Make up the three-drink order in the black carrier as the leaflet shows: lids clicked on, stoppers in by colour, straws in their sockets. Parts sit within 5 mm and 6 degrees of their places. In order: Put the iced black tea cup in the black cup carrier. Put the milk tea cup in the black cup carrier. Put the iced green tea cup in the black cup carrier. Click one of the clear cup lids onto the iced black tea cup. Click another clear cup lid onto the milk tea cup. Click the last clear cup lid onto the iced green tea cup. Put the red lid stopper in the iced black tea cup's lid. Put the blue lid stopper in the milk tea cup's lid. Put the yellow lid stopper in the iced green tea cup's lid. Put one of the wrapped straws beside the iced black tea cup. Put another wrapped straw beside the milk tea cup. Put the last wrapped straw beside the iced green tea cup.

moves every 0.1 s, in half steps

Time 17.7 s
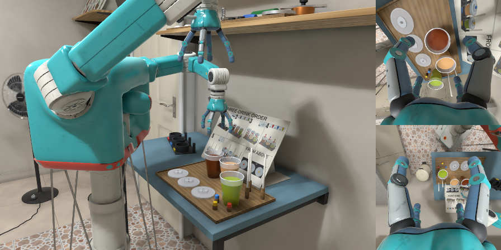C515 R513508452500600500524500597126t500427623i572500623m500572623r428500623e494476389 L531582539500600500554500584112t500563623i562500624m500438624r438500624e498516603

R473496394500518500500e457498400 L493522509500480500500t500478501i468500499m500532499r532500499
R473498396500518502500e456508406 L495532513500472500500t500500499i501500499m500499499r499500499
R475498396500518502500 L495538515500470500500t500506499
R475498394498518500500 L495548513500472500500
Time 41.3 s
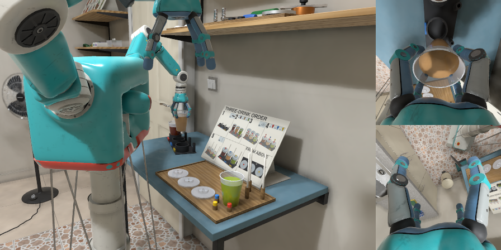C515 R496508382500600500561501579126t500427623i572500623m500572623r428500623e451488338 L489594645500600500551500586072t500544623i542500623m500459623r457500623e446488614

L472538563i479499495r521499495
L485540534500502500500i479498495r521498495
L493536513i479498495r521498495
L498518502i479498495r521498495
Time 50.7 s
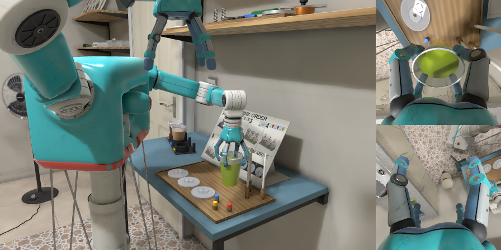C515 R497508382500600500561501579126t500427623i572500623m500572623r428500623e451488338 L538595487501600500552500585072t500544623i543500623m500459623r458500623e520547559

L468472584
L466490596
L464496600
L462500602
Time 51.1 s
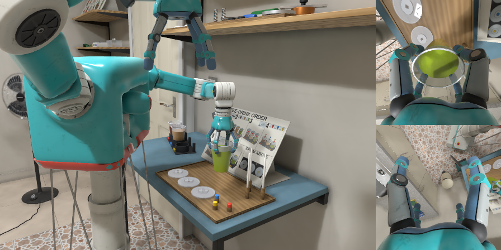C515 R497508382499600500561501579126t500427623i572500623m500572623r428500623e451488338 L532592507501600499552500585072t500544623i543500623m500459623r458500623e514546578

L462500602
L464498600
L464498600
L462498602
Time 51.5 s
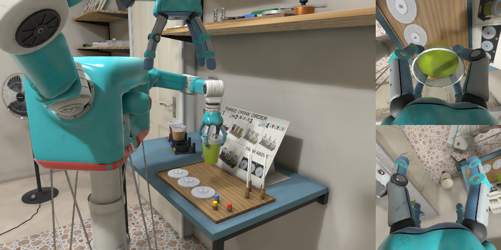C515 R497508382499600500561501579126t500427623i572500623m500572623r428500623e451488338 L524593529500600499552500585072t500544623i543500623m500459623r458500623e500542599

L462498600
L464500600
L464500600
L464498602
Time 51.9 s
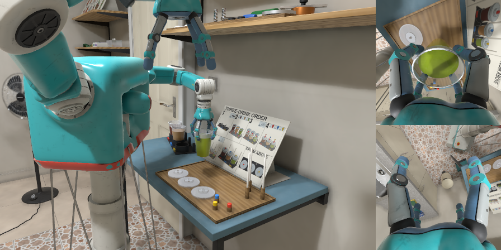C515 R496508382499600500561501579126t500427623i572500623m500572623r428500623e451488339 L518594549500600499552501585072t500544623i543500623m500459623r458500623e481531615

L464496602502500500500
L464498600
L466498600
L466498602
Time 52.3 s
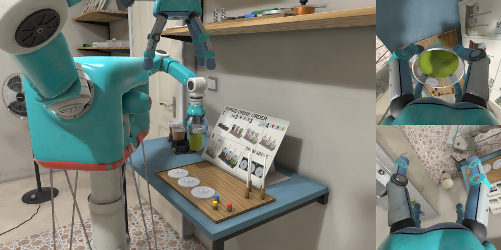C515 R496508382499600500561501579126t500427623i572500623m500572623r428500623e451488339 L510594574500600500552500585072t500544623i543500623m500459623r458500623e461512621

L467498604
L466498602
L464498602
L466500602i479499496r521499496
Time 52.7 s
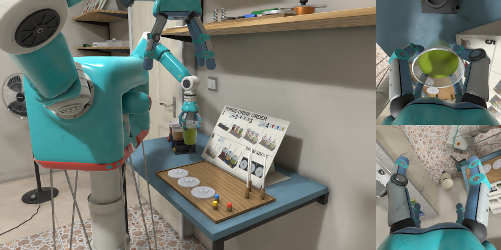C515 R496508382500600500561501579126t500427623i572500623m500572623r428500623e451488339 L502595596500600500552500585072t500544623i543500623m500459623r458500623e450494616

L466502602i479499496r521499496
L466506598500500498500i479499496r521499496e481480490
L467508594i479499496r521499496e484496498
L474512579i479499496r521499495e494504503
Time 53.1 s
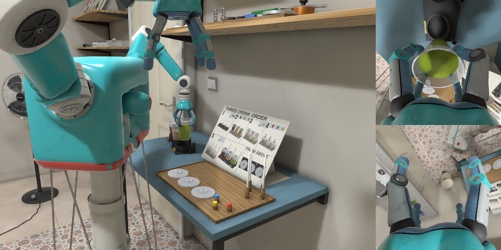C515 R496508382500600500561501579126t500427623i572500623m500572623r428500623e451488339 L495598618500600499552500585072t500544623i543500623m500459623r458500623e446489614

L480516558i479499496r521499495
L487522531i479499496r521499495
L495522511i479499496r521499495
L498512502i479499496r521499496
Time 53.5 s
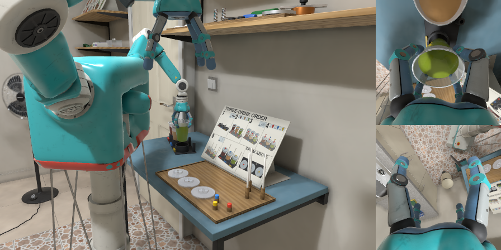C515 R496508382500600500561501579126t500427623i572500623m500572623r428500623e451488338 L492603626500600499552500585072t500544623i543500623m500459623r458500623e447492616

Li479499496r521499495
Li479498496r521498495
Li479498496r521498495
Li479498496r521498495
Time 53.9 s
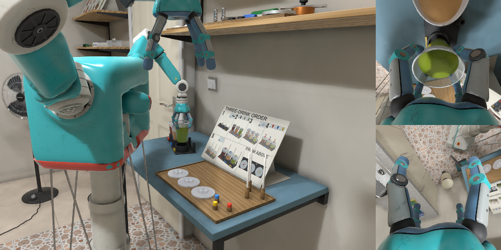C515 R496508382500600500561501579126t500427623i572500623m500572623r428500623e451488338 L492603626500600500552500585072t500544623i543500623m500459623r458500623e447492616

Li479498496r521498495
Li479498496r521498495
Li479498496r521498495
Li479498496r521498495
Li479498496r521498495
L498498500i479498496r521498495
L498510498i479498496r521498495
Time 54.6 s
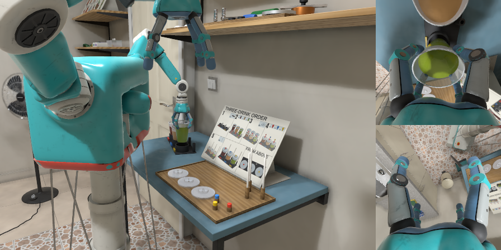C515 R496508382500600500561501579126t500427623i572500623m500572623r428500623e451488338 L492603626500600500552500585072t500544623i543500623m500459623r458500623e447492616

L500526498i479498496r521498495
L500540500i479498496r521498495
L500546500i479498496r521498495
L498540500i479498496r521498495
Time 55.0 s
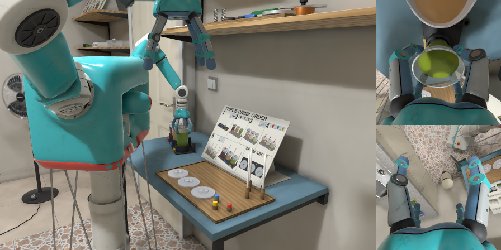C515 R496508382500600500561501579126t500427623i572500623m500572623r428500623e451488338 L492612626500600499552501585072t500544623i543500623m500459623r458500623e450499618

L498530500i479498496r521498495
L500520500i479498496r521498495
L500512498i479498496r521498495
L498504500i479498496r521498495
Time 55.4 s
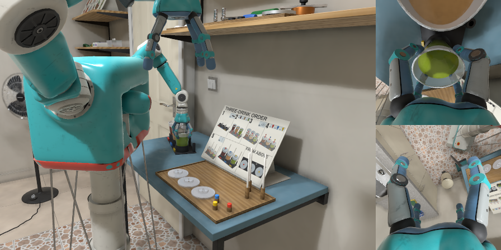C515 R496508382500600500561501579126t500427623i572500623m500572623r428500623e451488338 L493617625500600500552500585072t500544623i543500623m500459623r458500623e452503620

L498504500i479498496r520498496
Li479498496r520498496
Li479498496r520498495
L498506500t500494499i484498497m500515497r516498497
L498504500t500498500i494499500m500505500r505499500
L498502500t500501500i501500500m500499500r499500500
L498500500t500502500i502500500m500498500r498500500
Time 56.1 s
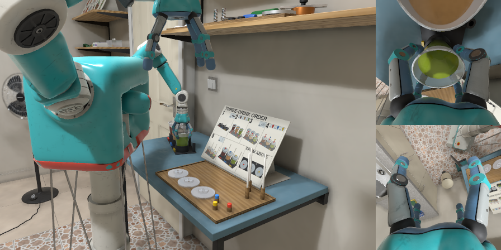C515 R496508382500600500561501579126t500427623i572500623m500572623r428500623e451488338 L493617626500600500552500585075t500545623i544500623m500457623r457500623e452503620

L498498500t500503500i503500500m500497500r497500500
L498496500t500504500i504500500m500496500r496500500
L498494498t500511500i511500500m500487500r488500500
L498492498i511500500r488500500
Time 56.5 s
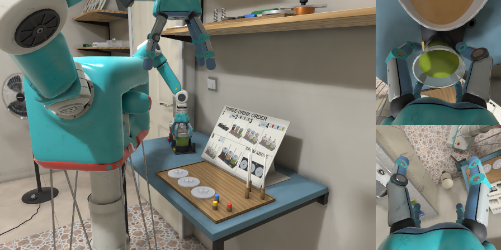C515 R496508382500600500561501579126t500427623i572500623m500572623r428500623e451488338 L492617625500600499552500585090t500553623i551500623m500449623r449500623e452502620

L500488500
L500478500i504500500
L500468500
L498464498
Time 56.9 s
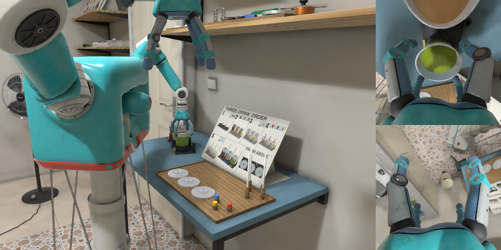C515 R496508382500600500561501579126t500427623i572500623m500572623r428500623e451488338 L492612626500600500552500585100t500557623i557500623m500444623r443500623e450499619

L498466500
L500478500
hold
hold
hold
